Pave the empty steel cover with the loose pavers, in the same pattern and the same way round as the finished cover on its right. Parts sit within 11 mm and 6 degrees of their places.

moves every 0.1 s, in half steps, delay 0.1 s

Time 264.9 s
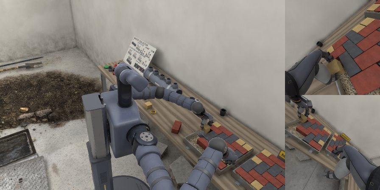C534 R598714422500600501584500555054t515512625i524582625m506581626r490540566l478539560e529686348 L610749525500600500415500447042t515481624i524424625m507424625r490457556l478458551e533710570

hold
L500504500t504460485i497521495
L498514499
L498534499
L499550502
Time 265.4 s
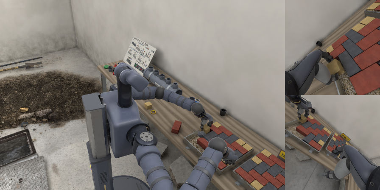C534 R598714422500600501584500555054t515512625i524582625m506581626r490540566l478539560e529686348 L610752525500600500415500447042t516481624i523424625m506425625r490457556l478458551e533712570

L499548502
L500534500t502468491i499516497m499517495
L498518499t501489498i500506499m500506499
L498508499t500501500i500499500m500499500
Lt500502500i500498500m500498500
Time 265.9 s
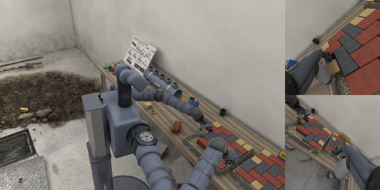C534 R598714422500600501584500555054t515512625i524582625m506581626r490540566l478539560e529685348 L610760525500600500415500447045t516483624i523423625m506423625r490457556l478458551e531716569

L498502499503500499500t500503500i500497500m500497500
L498496499510500487500t500504500i500496500m500496500
L498488499515500474500t500507500i500494500m500494500r500502503l500500502e498496508
L498486499518498469500t500504500i500497500m500497500r500502506l500501504
L503486502519498472500t500501500i500501500m500500499r500501505l501502506
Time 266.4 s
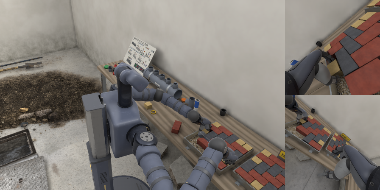C534 R598714422500600501584500555054t515512625i524582625m506581626r490540566l478539560e529686348 L610759525515598509417518447058t515489624i523417625m506417625r490459559l478459553e531716570

L513492510513498482500m500502500r500500503l501501504
L525496517t500498500i501502500m500501500r500500502
L528500519r500500502l500500502
L523500516t499497500r500500502
Lr500500502
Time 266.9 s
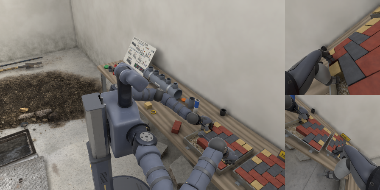C534 R598714422500600501584500555054t515512625i524582625m506581626r490540566l478539560e529686348 L616757528523596515419527448053t515489624i524419625m506424624r490459563l478460558e531716570

Lt499497500m500494502r500500502l501500501
L502502501m500499500
Lt500498500r500500502l501501501
hold
L500496500t501503500i500495500m500494500
